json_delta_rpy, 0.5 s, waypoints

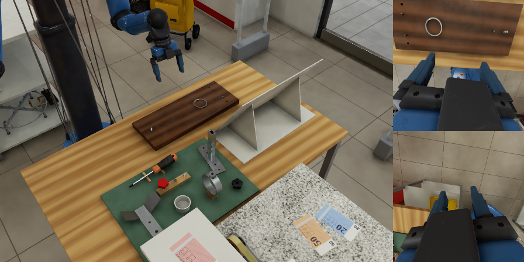R 475 -621 205, 9 -24 -97, -94 -33 0, 50. L 484 215 183, 26 0 -97, -12 -99 -3, 94. Base. Camera 1480 -426 1073, -55 43 -72, 62 78 -1

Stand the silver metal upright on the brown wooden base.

{"right": {"position": {"x": -0.2, "y": -0.4, "z": -0.3}}, "left": {"position": {"x": 0.2, "y": 0.3, "z": -0.2}}, "base": {"forward": 9.5, "left": 3.6, "turn_left": 7.7}}
